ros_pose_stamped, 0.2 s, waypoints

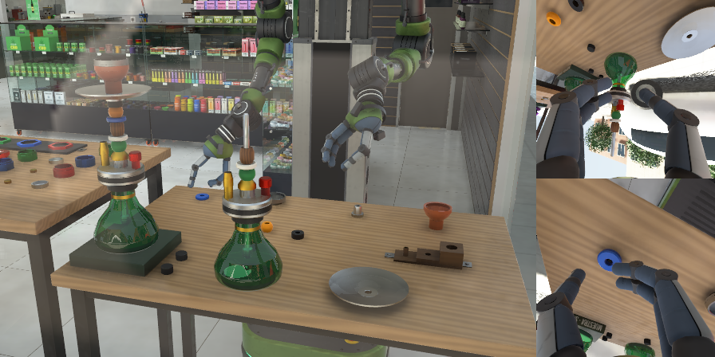R 186 -305 739, 22 -10 -97, -47 86 -19, 43, tips 0 -67 146, 12 -8 133, -12 -7 135. L 473 123 931, 49 -41 -77, 64 77 0, 37, tips 0 28 146, 12 -27 147, -12 -26 147. Base. Camera 1652 321 1277, -91 -28 -31, -29 96 0
right_pose: {position: {x: 0.1856, y: -0.3052, z: 0.7388}, orientation: {x: -0.254, y: 0.960, z: -0.075, w: 0.094}}
right_gripper: {position: 0.0426}
right_thumb: {thumb_x: 0.0000, thumb_y: -0.0669, thumb_z: 0.1457}
right_index: {index_x: 0.0115, index_y: -0.0078, index_z: 0.1332}
right_middle: {middle_x: -0.0115, middle_y: -0.0065, middle_z: 0.1348}
left_pose: {position: {x: 0.4725, y: 0.1235, z: 0.9314}, orientation: {x: 0.321, y: 0.883, z: -0.117, w: 0.321}}
left_gripper: {position: 0.0370}
left_thumb: {thumb_x: 0.0000, thumb_y: 0.0276, thumb_z: 0.1456}
left_index: {index_x: 0.0115, index_y: -0.0266, index_z: 0.1467}
left_middle: {middle_x: -0.0115, middle_y: -0.0264, middle_z: 0.1467}
base: {forward: 0.0000, left: 0.0000, turn_left: 0.000}

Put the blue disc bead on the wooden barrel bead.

right_pose: {position: {x: 0.1856, y: -0.3051, z: 0.7218}, orientation: {x: -0.255, y: 0.959, z: -0.080, w: 0.094}}
right_gripper: {position: 0.0424}
right_thumb: {thumb_x: 0.0000, thumb_y: -0.0664, thumb_z: 0.1453}
right_index: {index_x: 0.0115, index_y: -0.0087, index_z: 0.1332}
right_middle: {middle_x: -0.0115, middle_y: -0.0069, middle_z: 0.1346}
left_gripper: {position: 0.0368}
left_thumb: {thumb_x: 0.0000, thumb_y: 0.0277, thumb_z: 0.1455}
left_index: {index_x: 0.0115, index_y: -0.0268, index_z: 0.1466}
left_middle: {middle_x: -0.0115, middle_y: -0.0258, middle_z: 0.1466}
